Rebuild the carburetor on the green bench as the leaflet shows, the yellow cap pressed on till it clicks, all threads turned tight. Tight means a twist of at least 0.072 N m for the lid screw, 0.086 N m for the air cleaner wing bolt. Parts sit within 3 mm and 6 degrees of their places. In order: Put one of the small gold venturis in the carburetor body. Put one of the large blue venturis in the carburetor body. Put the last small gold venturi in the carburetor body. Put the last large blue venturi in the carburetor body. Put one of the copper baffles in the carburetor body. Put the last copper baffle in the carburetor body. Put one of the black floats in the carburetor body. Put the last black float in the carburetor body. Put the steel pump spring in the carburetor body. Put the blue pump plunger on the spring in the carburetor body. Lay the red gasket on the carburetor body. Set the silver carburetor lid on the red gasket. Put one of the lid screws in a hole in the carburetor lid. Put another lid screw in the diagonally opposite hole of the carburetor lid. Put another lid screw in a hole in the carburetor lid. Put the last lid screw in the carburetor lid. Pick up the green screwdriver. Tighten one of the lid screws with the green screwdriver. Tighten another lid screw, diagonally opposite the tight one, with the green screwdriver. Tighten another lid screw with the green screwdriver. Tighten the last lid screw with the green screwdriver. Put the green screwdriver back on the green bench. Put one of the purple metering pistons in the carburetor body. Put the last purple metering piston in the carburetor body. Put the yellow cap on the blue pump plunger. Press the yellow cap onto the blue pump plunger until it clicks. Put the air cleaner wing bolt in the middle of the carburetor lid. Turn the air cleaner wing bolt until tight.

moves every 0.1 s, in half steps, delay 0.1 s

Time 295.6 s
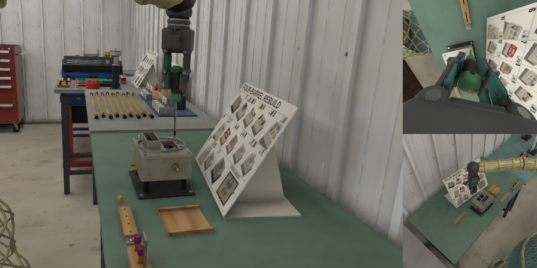C515 R485537525500600500600500498031e423480423

R503500501501396502500
R504500500501396502500e511530498
R503500501500396500500e511532498
R503500501500398500500
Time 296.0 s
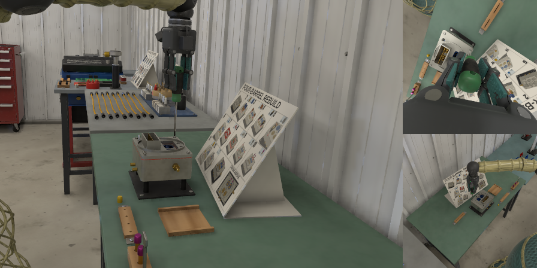C515 R485537525500600500572500570031e426487422

R501502502500420500500e507522500
R501504502500462500500
R500508500500514500500
R497504499500562500500e494484499
